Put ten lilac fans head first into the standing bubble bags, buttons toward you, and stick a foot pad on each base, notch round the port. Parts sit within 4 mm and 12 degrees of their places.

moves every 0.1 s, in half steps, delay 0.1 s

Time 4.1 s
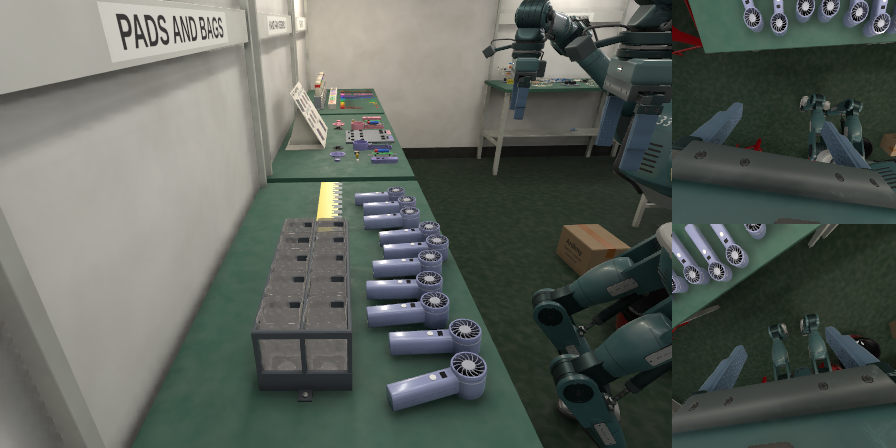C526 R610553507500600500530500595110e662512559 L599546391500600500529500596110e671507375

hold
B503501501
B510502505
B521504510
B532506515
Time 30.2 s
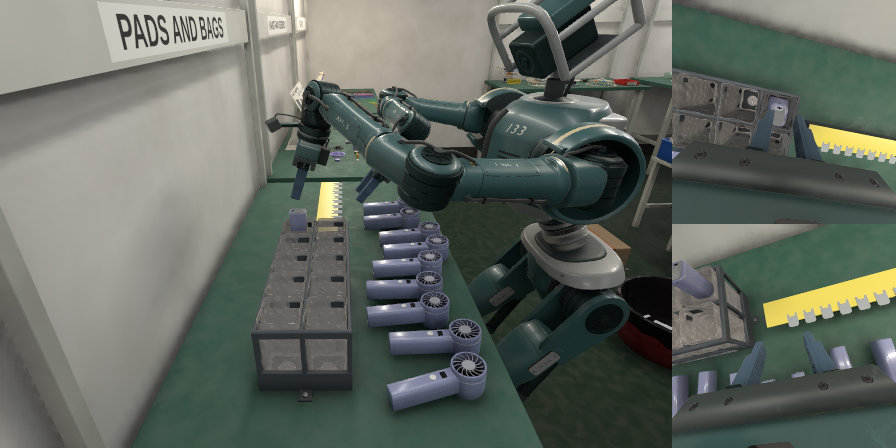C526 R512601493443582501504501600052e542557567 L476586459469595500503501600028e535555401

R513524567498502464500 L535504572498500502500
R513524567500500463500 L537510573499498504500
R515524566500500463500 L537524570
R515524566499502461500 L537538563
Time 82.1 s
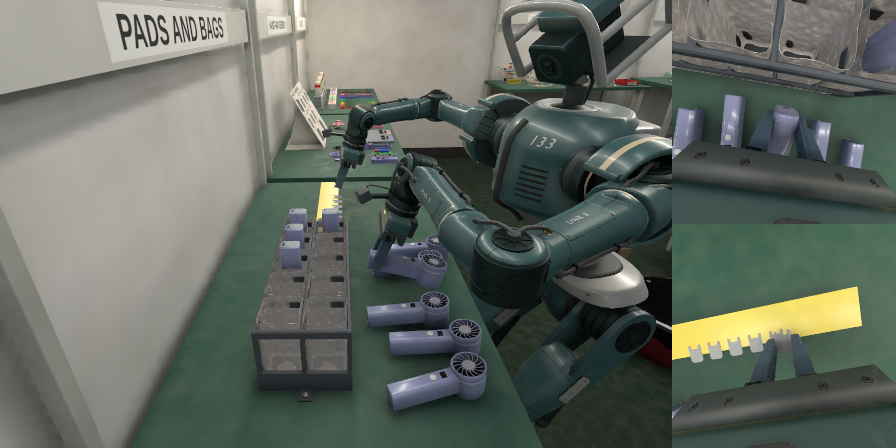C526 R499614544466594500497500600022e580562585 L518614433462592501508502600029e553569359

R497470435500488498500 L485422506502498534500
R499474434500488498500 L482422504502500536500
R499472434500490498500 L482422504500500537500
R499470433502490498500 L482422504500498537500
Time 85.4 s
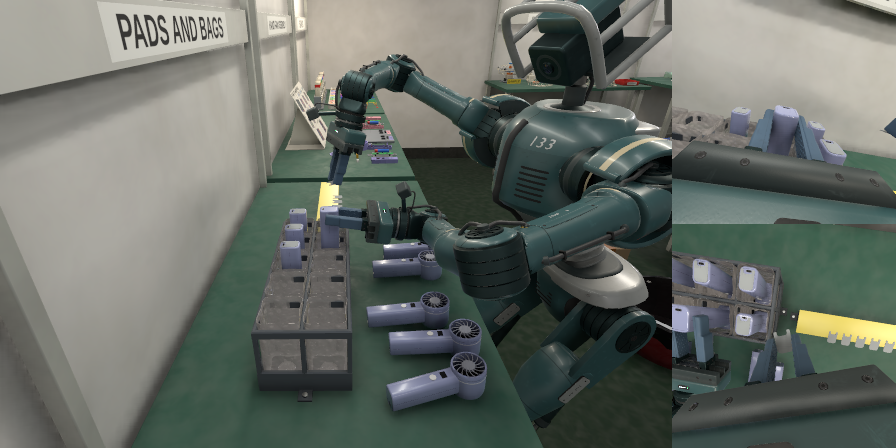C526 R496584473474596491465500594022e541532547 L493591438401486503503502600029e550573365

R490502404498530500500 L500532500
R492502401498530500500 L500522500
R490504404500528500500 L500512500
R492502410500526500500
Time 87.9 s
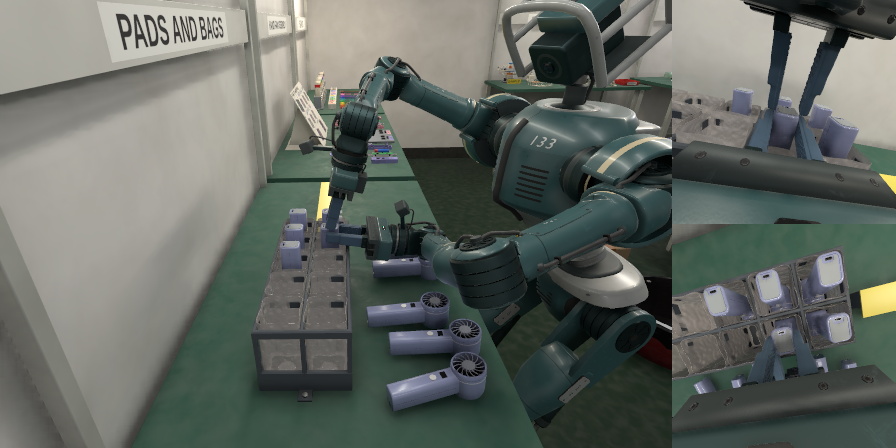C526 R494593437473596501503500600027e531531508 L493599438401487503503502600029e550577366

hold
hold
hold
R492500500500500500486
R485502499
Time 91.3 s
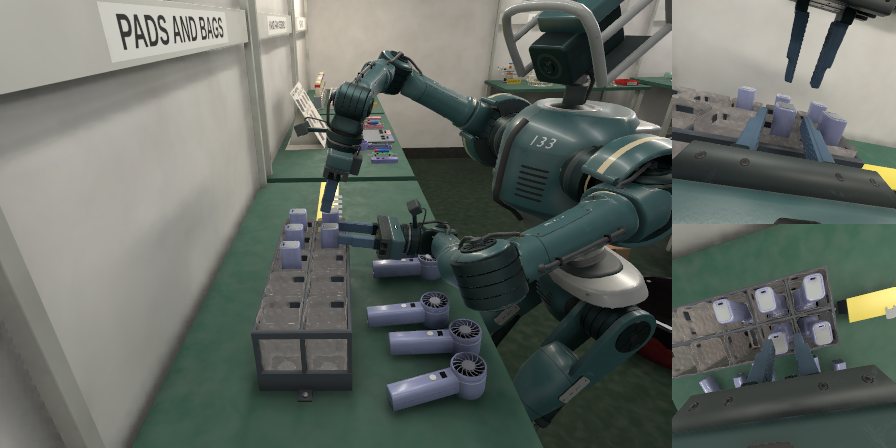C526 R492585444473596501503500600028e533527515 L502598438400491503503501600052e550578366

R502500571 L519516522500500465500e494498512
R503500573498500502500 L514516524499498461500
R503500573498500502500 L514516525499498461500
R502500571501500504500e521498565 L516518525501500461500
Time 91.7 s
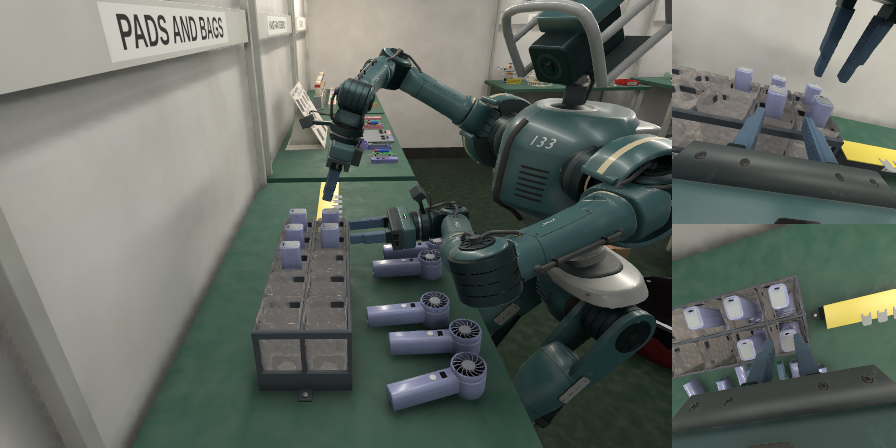C526 R492586457471596500502500600028e535527527 L506601442401513502502501600052e549578368

R504502571 L516518523501500461500
R504504569500500502500 L516518523499500461500
R502508571500500502500 L516518525499500461500e491496523
R502512571500500502500 L518518525501500461500
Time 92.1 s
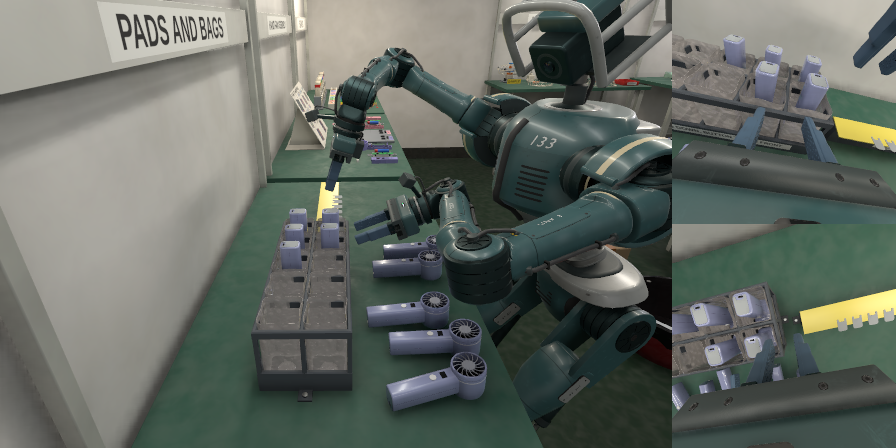C526 R493586472468595500502501600028e539529541 L509605447409541502502501600052e548579372

R504516569 L518516525502500463500
R504522569500500502500e530520557 L520516524499500461500
R504526569e531522554 L520516524499500461500
R503528567e530526551 L520516524499500461500
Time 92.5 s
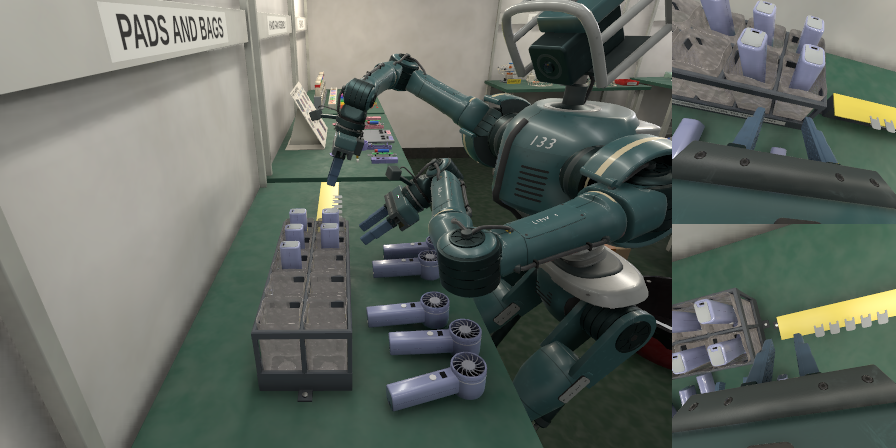C526 R494590488467594500502501600028e545533554 L513608452424565501502501600052e547579377

R503530565e532528548 L519514522499500461500
R503532565 L520514524501500461500e494498528
R505530565 L522514524501500461500e492482527
R505530565 L522512526500500463500e491476523
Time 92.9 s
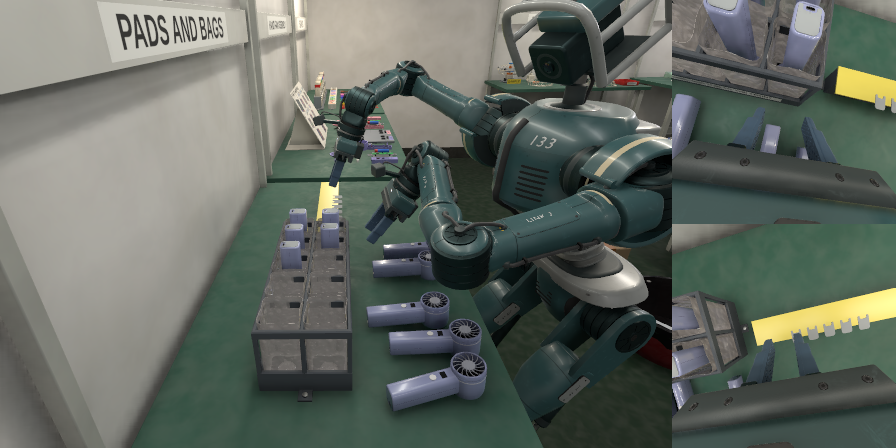C526 R495596502467594500502501600028e553539565 L517612457446584501502500600052e545580383

R503532565 L522510524499500461500e491472525
R503532565 L522510524501500461500e494482526
R504530563500500502500 L522510526501500461500e495486530
R505532565 L524510525499500461500e495486532
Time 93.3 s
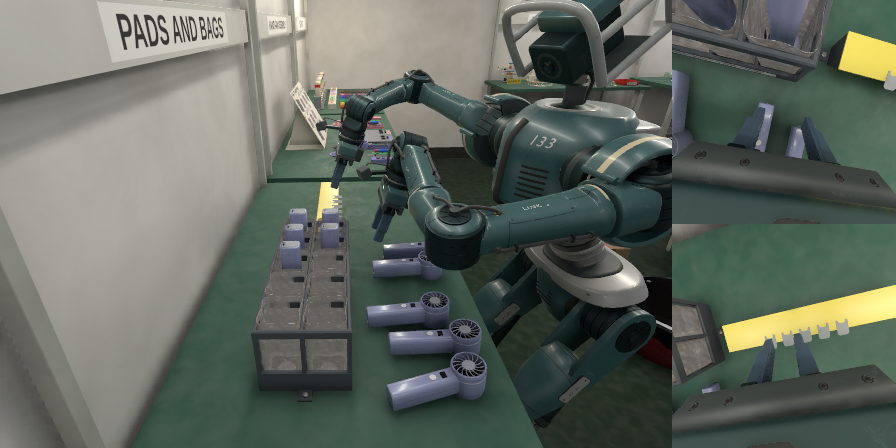C526 R496603516467594500502500600028e561546574 L522614463472596500502500600052e544575388

R503532565 L524508523499500461500e497494531
R503532565 L522508524502500463500e498500529
R504530563 L522508524501500461500e498492529
R503528559 L522506524499500461500e500496535
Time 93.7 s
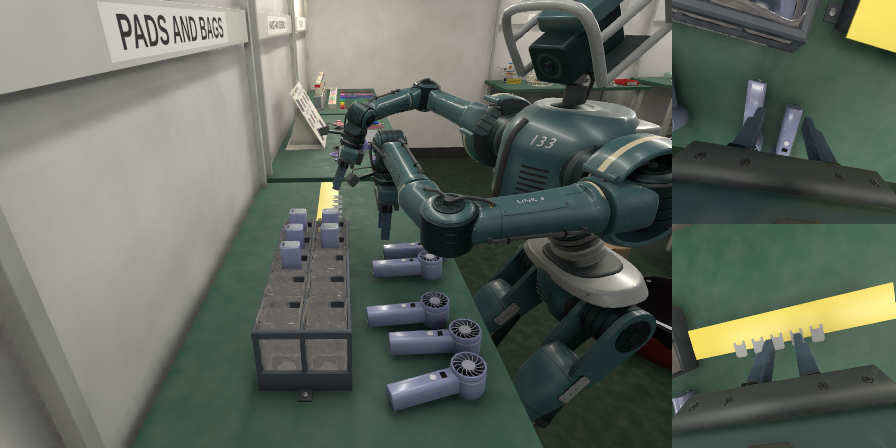C526 R497610530466594500502500600028e570554581 L527616468500600500502500600052e543573395

R502526553 L522504524500500463500e500496537
R501520539 L519506518500500471500e500494529
R501512524 L511504512500500482500e500492518
R501504512 L506500507500500490500
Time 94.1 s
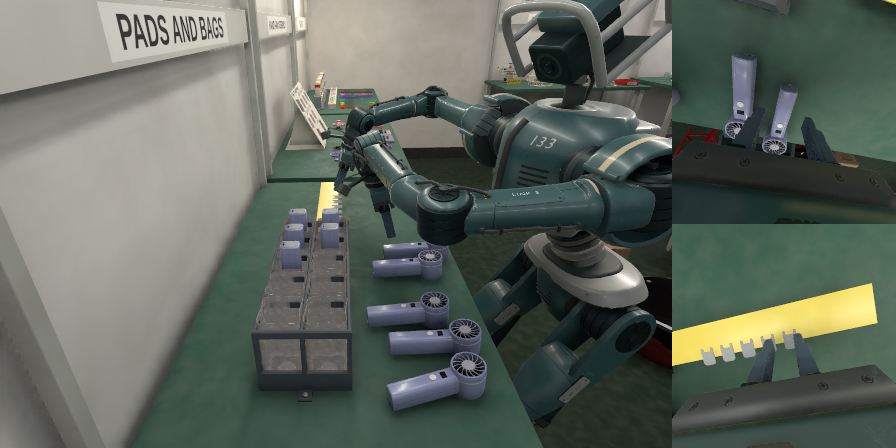C526 R498615541466594500502500600028e577560584 L532617472526597499502500600052e543572402

hold
R500500500
hold
hold
hold
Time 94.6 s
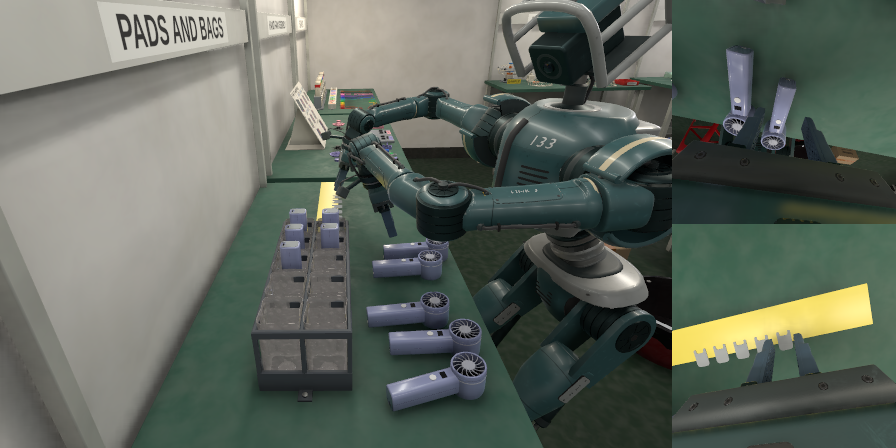C526 R498616542466594501502500600028e578560584 L532617473530595499502501600052e543571404

L500502498
hold
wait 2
R502512500 L500524498
R502522500 L500548498
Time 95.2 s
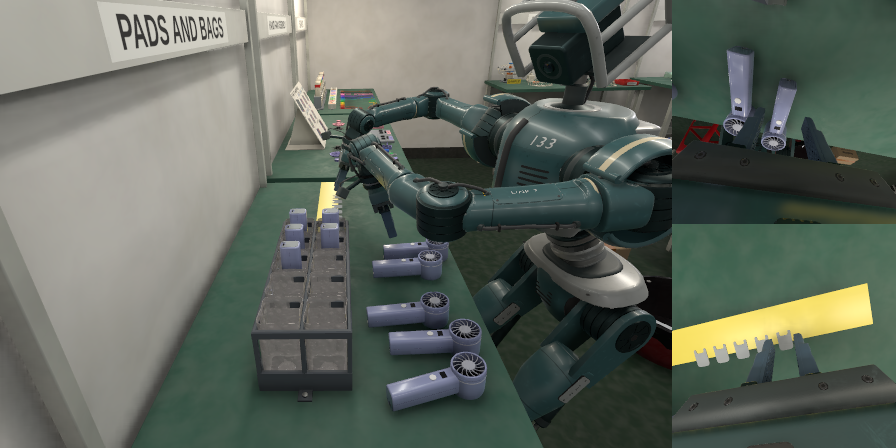C526 R498616542466594501502500600028e578560584 L532618473530595499502501600052e543571404

R502526502 L498564498500498500500
R502522502 L498566498
R502518500500500502500 L500558500
R500514500 L500540500
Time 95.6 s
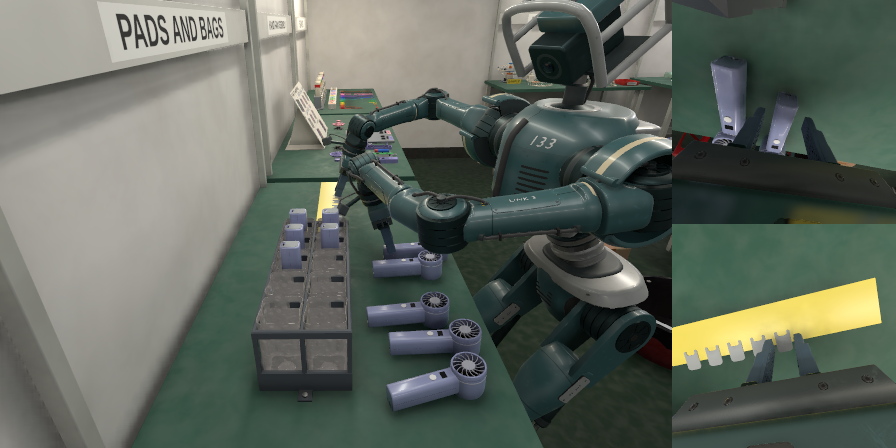C526 R498621543466594501502500600028e578561584 L532631473531595499501501600052e544579403

R500508500 L500520500
L500506500
R500500500
R500500500500500500488 L500500500500500500468
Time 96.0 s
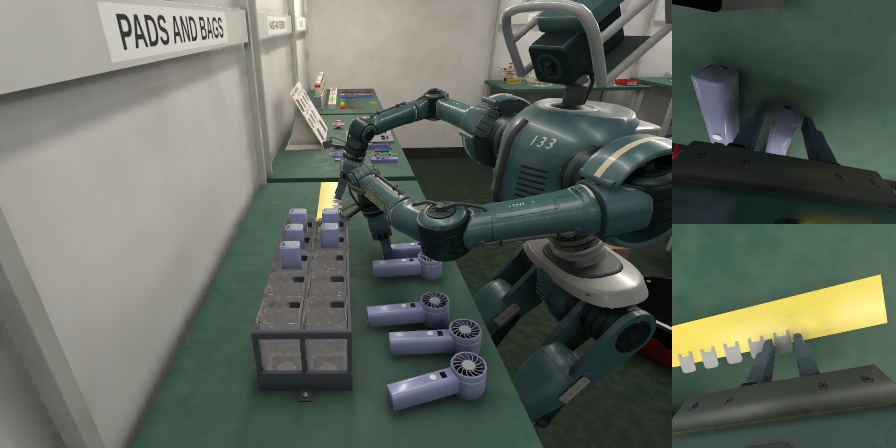C526 R498622543465594501502500600028e578561584 L532635473530595499501501600052e545581403

hold
hold
hold
hold
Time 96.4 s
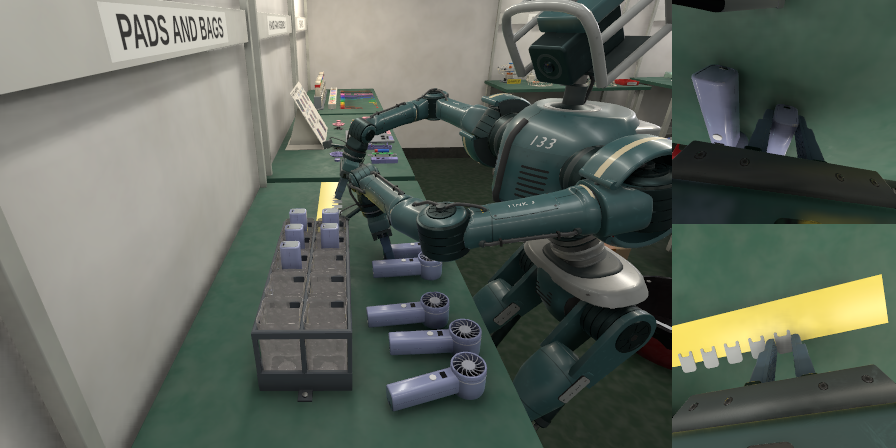C526 R498622542465594501502500600022e578561584 L532635473530595499501501600030e545581403

hold
hold
hold
hold
R502490500 L500480500500500508500
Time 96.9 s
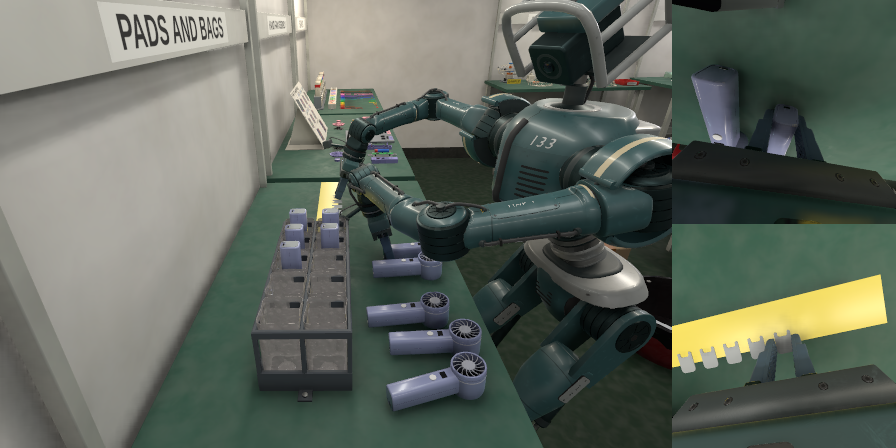C526 R498622543465594501502500600022e578561584 L532635473530595499501501600029e545581404

R502480498 L502458500500500518500
R500472492500498500500 L502434500500500529500e490448476
R498472484500496498500 L500418498501500533500
R491472469500494498500 L494406493500500535500
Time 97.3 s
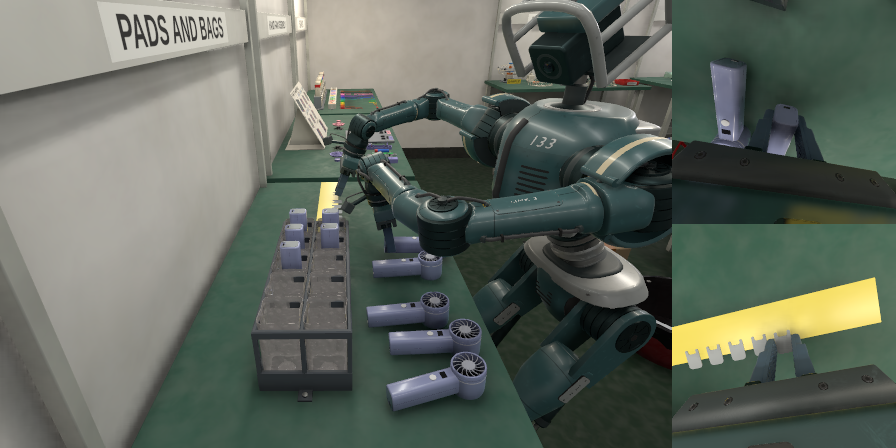C526 R498619542465594501501500600022e579561584 L532627473518598500501500600029e543575400

R486472456502492498500 L486402485500500537500
R484470446502490498500 L472402476500500537500
R483470444500490498500 L462402468500500535500
R483472444500488498500 L457402465499500533500
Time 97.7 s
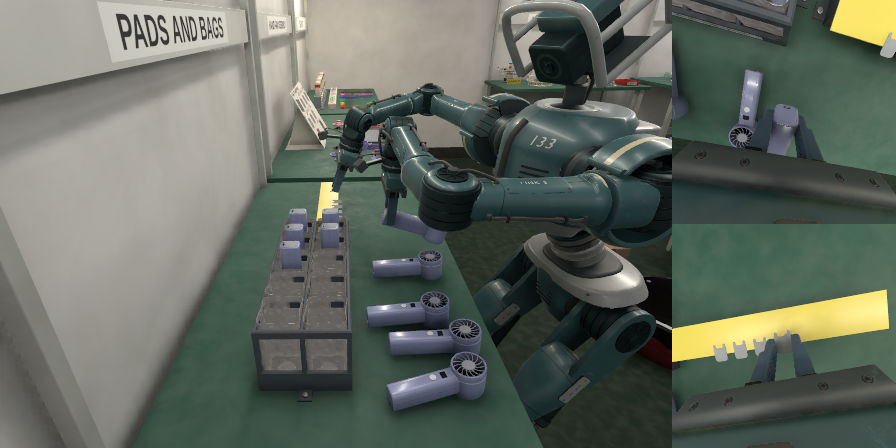C526 R496612533467594499496499600022e571556581 L529607470490599500501500600029e543561395

R483470442500488500500 L455400463499500533500
R483470442500490500500 L456402461499500531500e515438466
R483470442500490498500 L454400459499500533500
R483470442500488498500 L454400461499500533500
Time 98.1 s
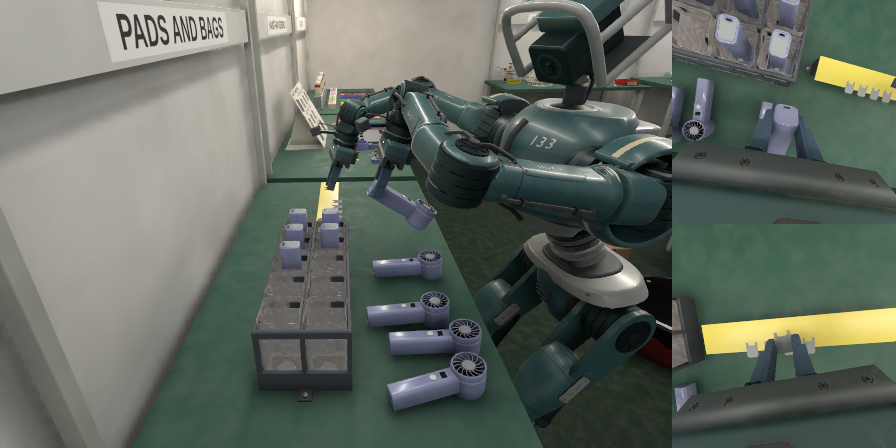C526 R492606521468595497488499599022e562550576 L519586462466594500501500600029e545548388

R483470442500488498500 L454400461499500533500
R481470443500490498500 L454398461499500533500
R481472443500490498500 L454402461500500535500
R483472442500488498500 L450410462500500537500e523464468
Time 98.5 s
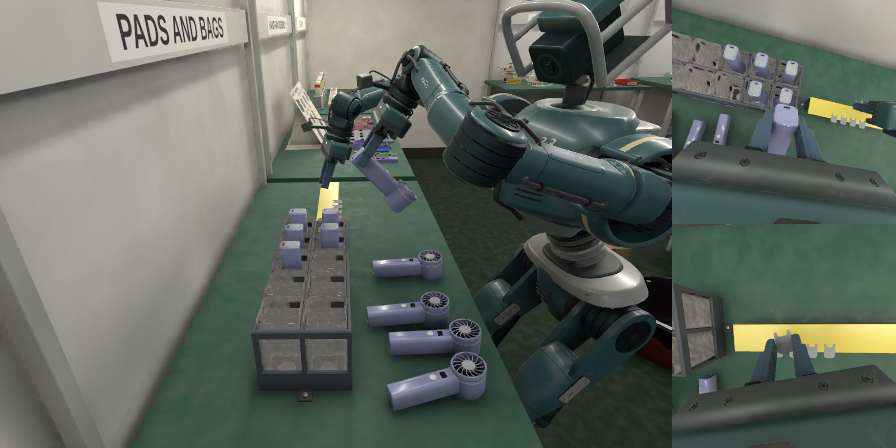C526 R488600509470595494480500598022e554544568 L509564453444583500501501600029e549537381

R483470442500488500500 L444424464500500537500e521474466
R483470444502488500500 L439452467500500537500e513494468
R483470444502490498500 L436480472500500537500e505512470
R483470442500490498500 L429504477501500539500e500526471
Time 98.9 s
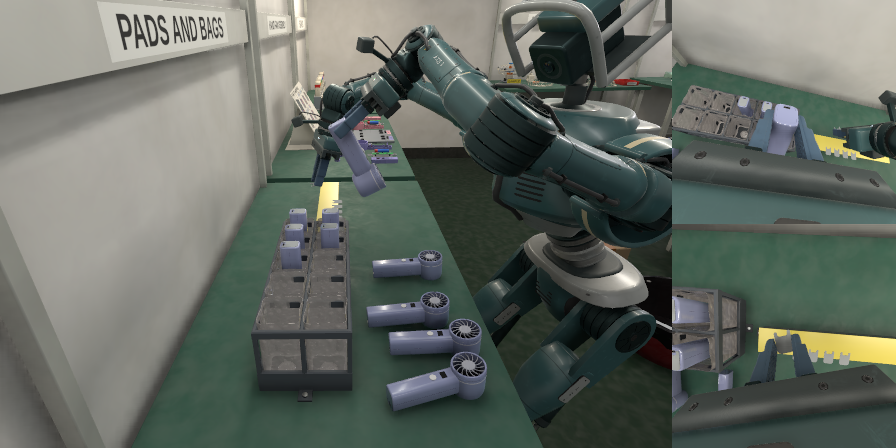C526 R484593497471596492471499596022e546540559 L497548446423564501501501600029e553532374

R483470444500490498500 L428518482501500539500e495534477
R484474448500490500500 L428528482500500537500e493540479
R486478458500492500500 L434528482500500535500e492540483
R491484469500494500500 L448522487498502529500
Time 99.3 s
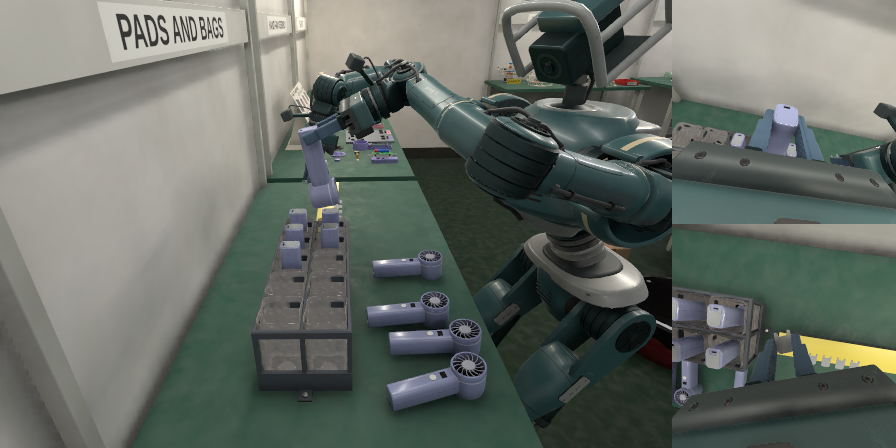C526 R480587485473596490464500593022e540536549 L482551441408540501501501600029e552539369

R493488479500496500500 L465516492499502521500
L483508496500500510500
R499498496
L500500502
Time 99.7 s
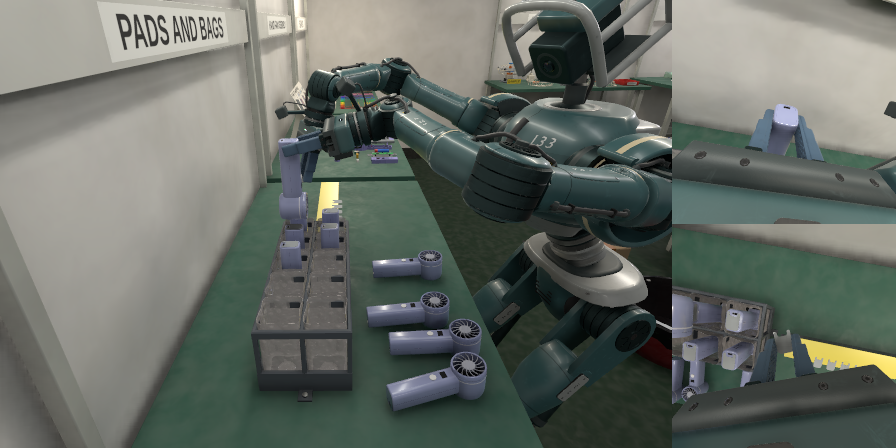C526 R478584480474596490461499592022e538534545 L474554439403525502502501600029e551545367

hold
hold
B501503500
B502509500
B503516500
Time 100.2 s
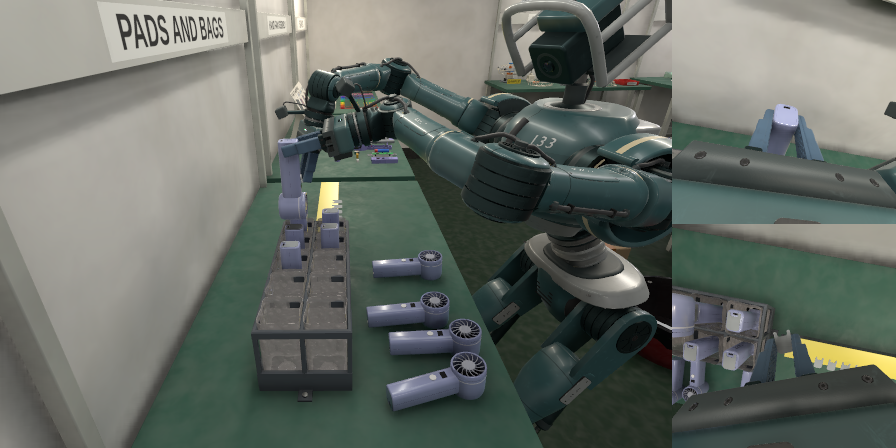C526 R478584480474596489461500592022e538534544 L474554439403525502502501600029e551545367

B503522500
B504527500
B505530500
R500500500 B506533500
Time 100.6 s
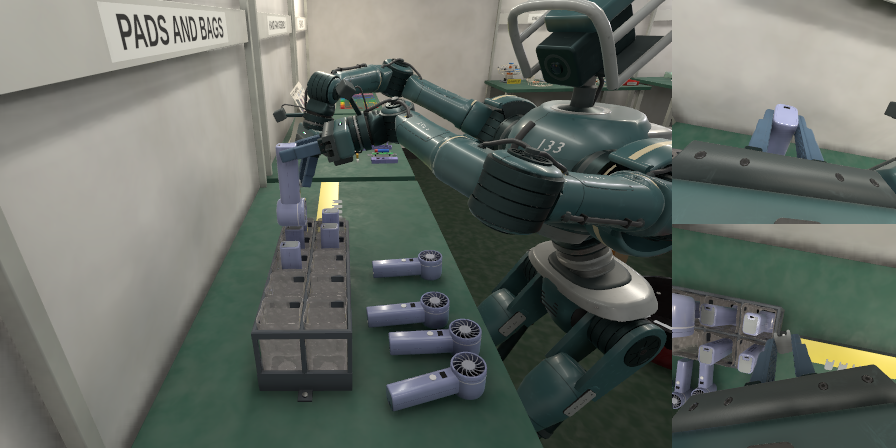C526 R478584471474596489461500592022e538534536 L474554431403525502502501600029e551545358

B507534500
B507535500
B506534500
B505532500
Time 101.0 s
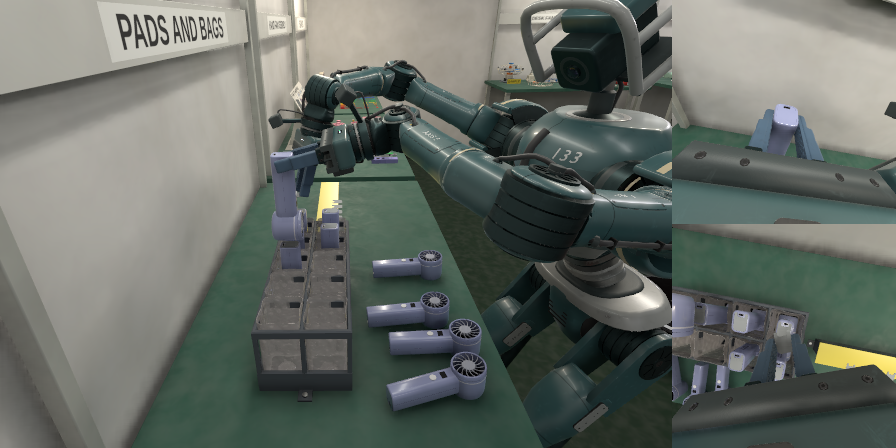C526 R478584456474596490461499592022e538534521 L473554416403525502502501600029e551545343

B505528500
B504523500
R500500502500498498500 B503517500
B502511500
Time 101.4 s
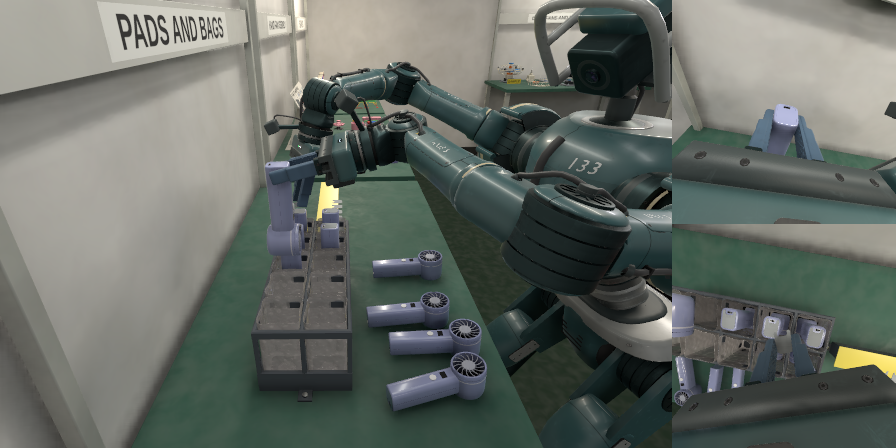C526 R478584443474596490461499592022e538534508 L473554403403525502502501600029e551545331

R500500502500500500500
hold
hold
hold
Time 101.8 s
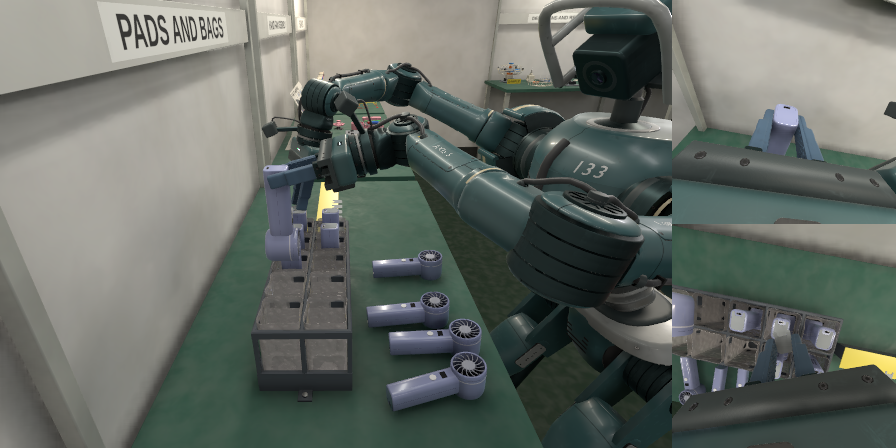C526 R478584440474596490461500592022e538534505 L473555400403525502502501600029e550545328

hold
L500516498
L500532498
L500538498
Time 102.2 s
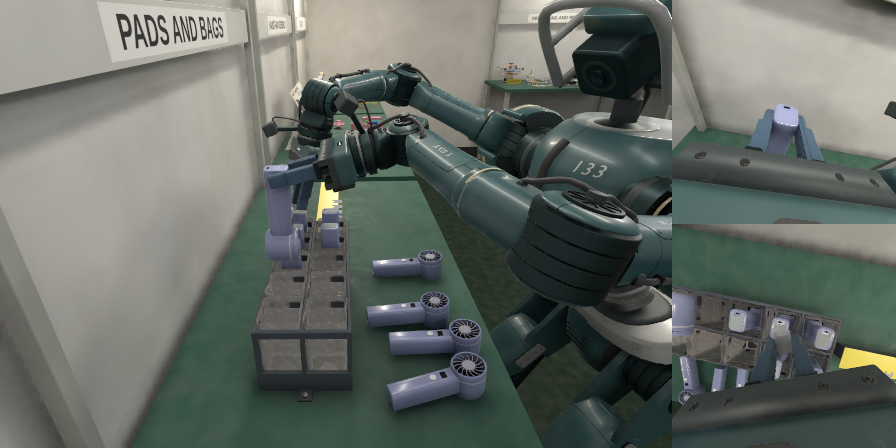C526 R478584441474596490461500592022e538534506 L473556400403525502502501600029e550546328

L500534498
L500520498
hold
hold
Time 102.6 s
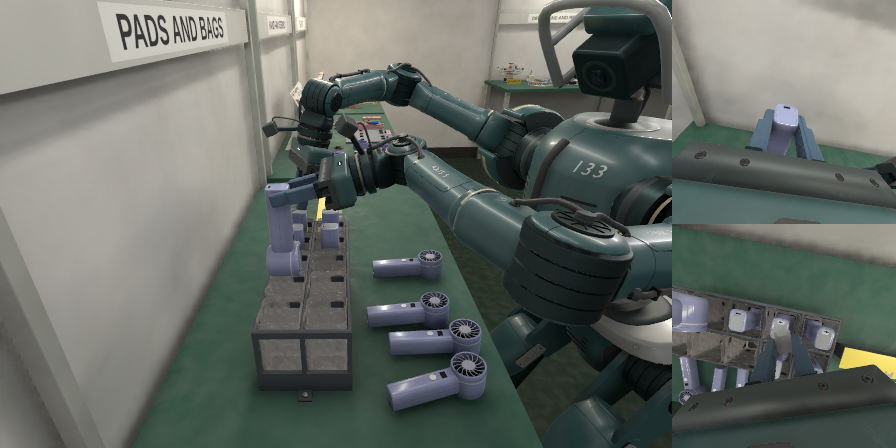C526 R478584441474596490461500592022e538534506 L473562400403525502502501600029e550550327

hold
hold
hold
L502498502
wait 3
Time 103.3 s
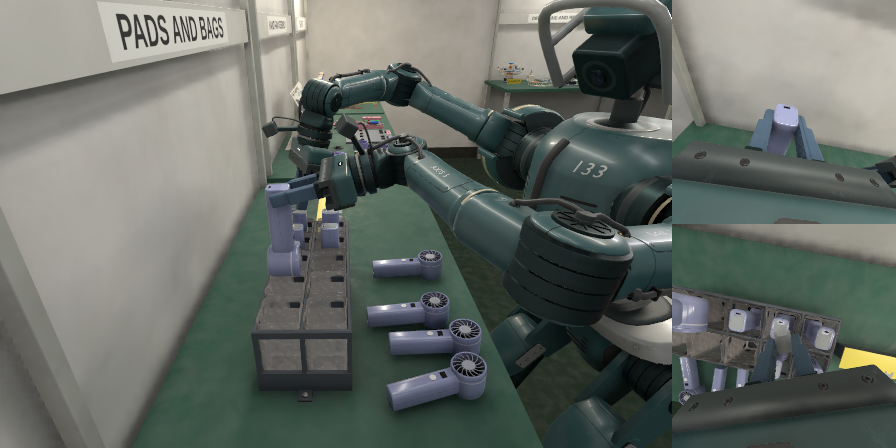C526 R478584441474596490461500592022e538534506 L474562400403525502502501600029e550550327

L500518500
L500538500e498516498
L500562500e496528499
L500574500e496534499
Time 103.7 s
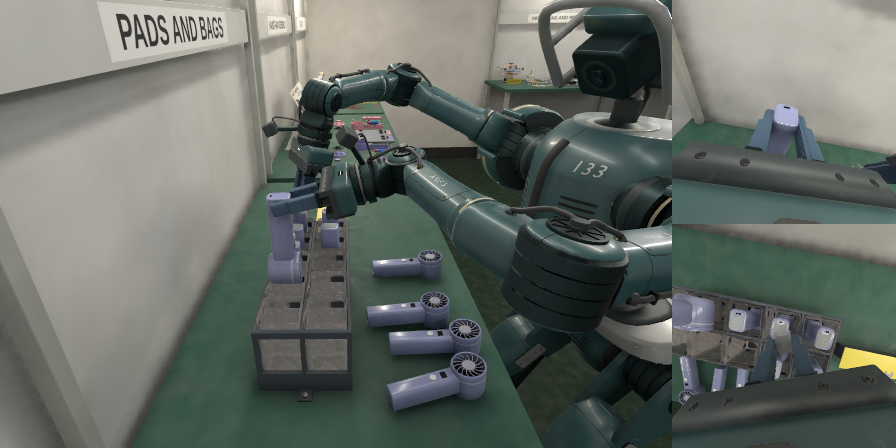C526 R478584441474596490461500592022e538534506 L473568400403525502502501600029e549551327

L500582500
R499500496 L500582500
R497500480500506500500 L500582500
R496502458500514500500 L500576500e498538502
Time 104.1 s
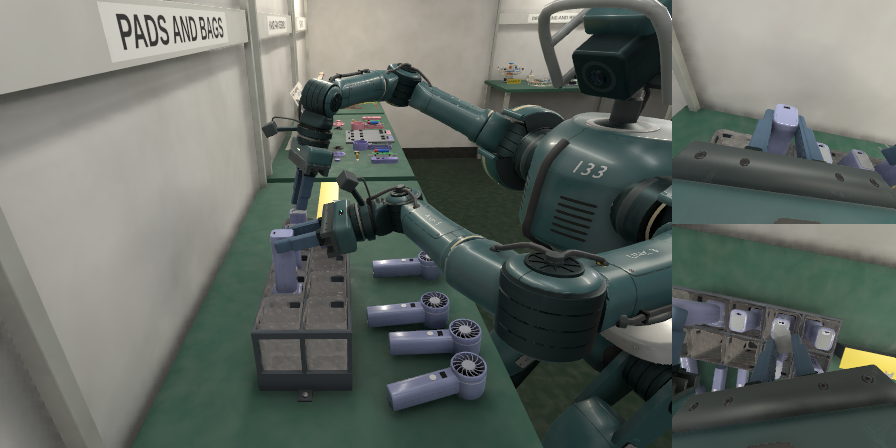C526 R478584440474596490461500592022e538535505 L474585400403525502502501600029e548560327

R494502430500520500500 L500560498e499526504
R490502412500524500500 L500542500e499520504
R490502402500528500500 L502530500
R490504402500530500500 L502524500
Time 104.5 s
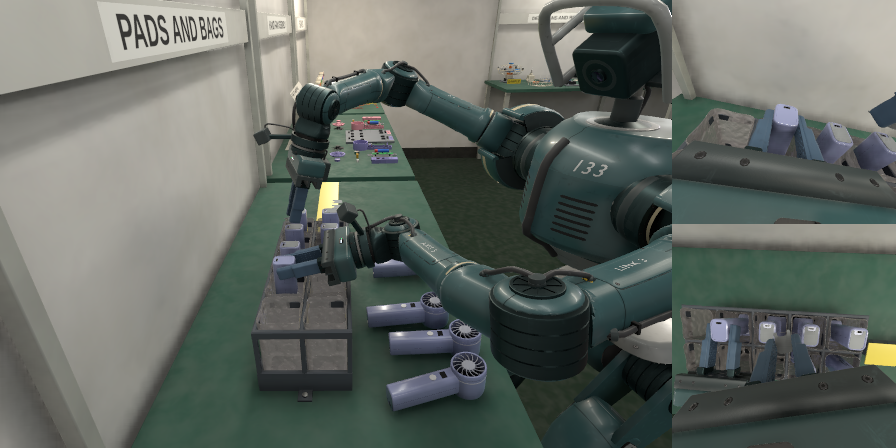C526 R476585424473596494476500597022e533532492 L474597400403525502502501600029e548567328

R490502402500528502500 L500512500
R491500408500526502500e494502395
R494502428498522500500e501500414
R495502452498514500500
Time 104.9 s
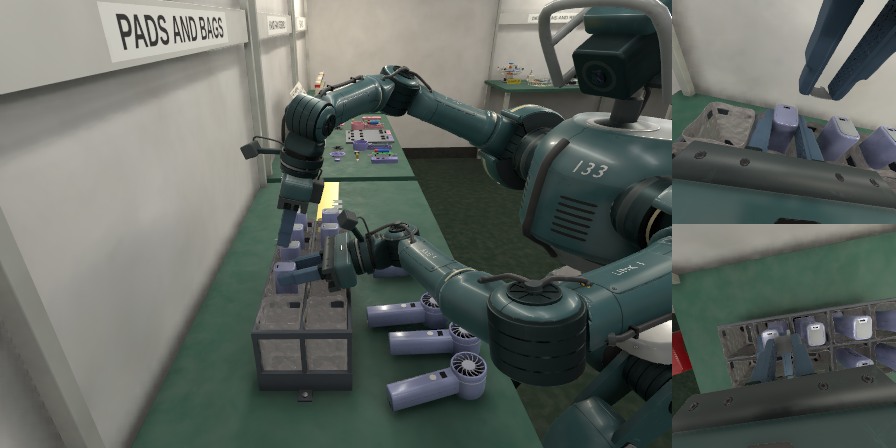C526 R474585404473596500497499600022e530533469 L474599400403525502502501600029e548569328

R497500476498506500500
hold
hold
hold
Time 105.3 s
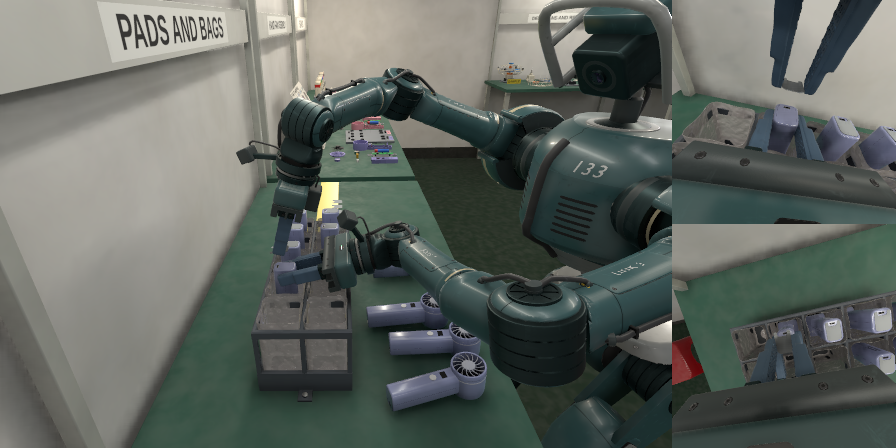C526 R473585399473596500502500600022e530533461 L474599400403525502502501600029e548569328

hold
R504514501
R509530502
R509536502
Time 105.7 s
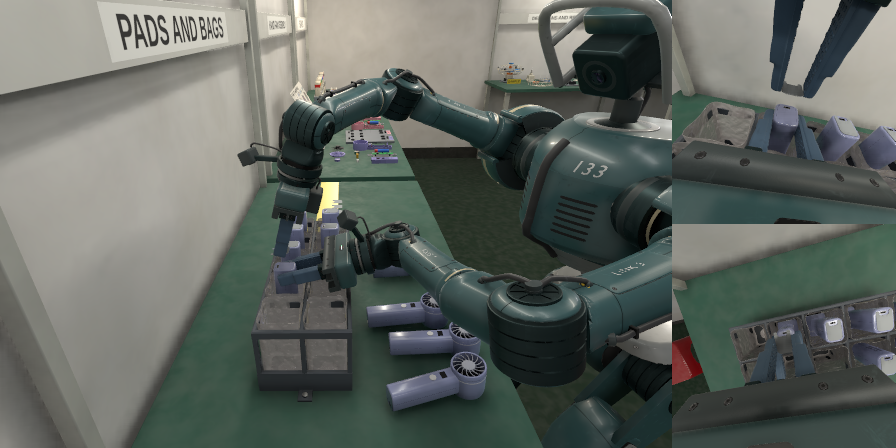C526 R474587399472596500501500600022e530533462 L474599400403525502502501600029e548569328

R507530503
R502522502
R500516500502500500510
R500508500502500500505
